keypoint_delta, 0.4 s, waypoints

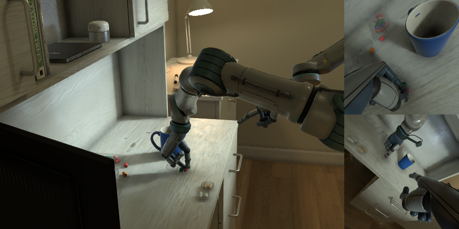R 297 522 1240, 6 99 15, -94 1 33, 0, tips 25 79 94, 27 140 92, 5 29 74, -8 26 69, -19 28 65. L 18 620 1187, 46 89 -4, 88 -46 -10, 0, tips 15 -38 122, 17 -52 120, 7 -33 72, -8 -29 66, -17 -31 58. Camera 1390, -1 35 94, 100 3 0

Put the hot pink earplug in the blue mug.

R500500500t500500500i500500500m500500501r500500500l501500500 L502489500500499499492503500t501490496i501508497m500500498r499500497l501500499
